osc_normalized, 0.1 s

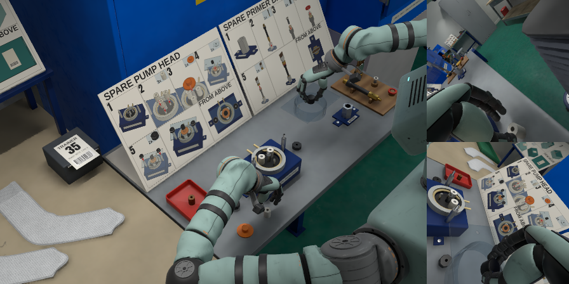R 496 -198 162, 0 0 -100, 77 64 0, 14, tips 12 25 104, 20 51 105, 6 52 106. L 390 93 48, 0 0 -100, 9 100 0, 27, tips 13 -19 105, 20 -60 106, 5 -59 106. Base. Camera -151 780 1160, 51 -48 -71, -70 -71 -3

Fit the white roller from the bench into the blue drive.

[0.000, 0.000, 0.000, 0.000, 0.000, 0.000, 1.00, 0.000, 0.000, 0.000, 0.000, 0.000, 0.000, 0.000, 0.000, 0.000, -0.001, 0.001, -0.035, 0.000, 0.000, 0.000, 0.54, 0.000, -0.019, 0.000, 0.000, 0.022, 0.000, 0.000, 0.018, 0.000, 0.000, 0.000, 0.000]
